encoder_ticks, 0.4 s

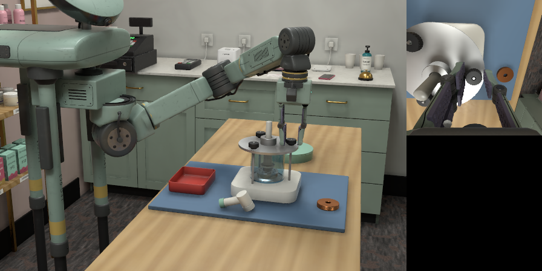R joints -40 112 70 81 70 112 40, 742 -40 167, 0 1 -100, 100 2 0, 31. Torso joints 602. Base. Camera 879 -1408 564, -25 93 -28, 96 26 0
1596,3322,2843,2968,2846,3324,2502,31,602,0,0,2048

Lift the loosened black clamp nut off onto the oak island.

1598,3313,2833,2970,2855,3330,3091,31,602,0,0,2048
